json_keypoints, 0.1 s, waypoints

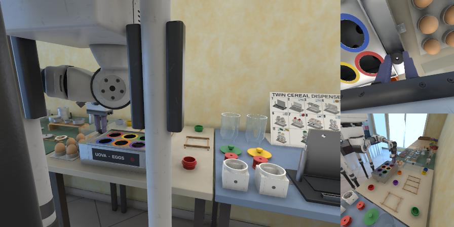R 491 242 110, 0 0 -100, 15 99 0, 24. Base. Camera -171 -245 370, 94 23 -23, 24 -97 1
{"arm": {"points": [491.9, 242.6, 229.5, 488.2, 220.7, 109.6, 494.7, 264.3, 109.5]}, "base": [0.0, 0.0, 0.000]}

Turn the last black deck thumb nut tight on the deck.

{"arm": {"points": [491.7, 242.9, 229.8, 487.2, 215.5, 109.8, 495.3, 270.0, 109.7]}, "base": [0.0, 0.2, 0.000]}
